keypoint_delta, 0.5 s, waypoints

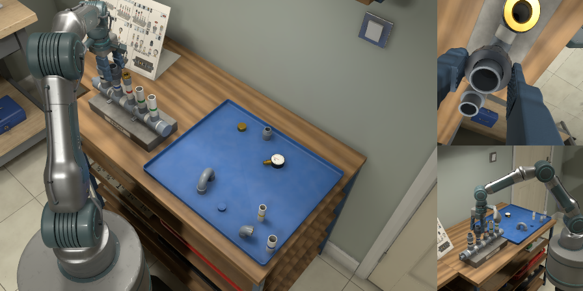R -369 1005 1119, 0 100 0, -46 0 -89, 54. Base. Camera 1209, 1 78 63, 100 -1 0

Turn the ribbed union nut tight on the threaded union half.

R489500509526499472477500531 B500500500
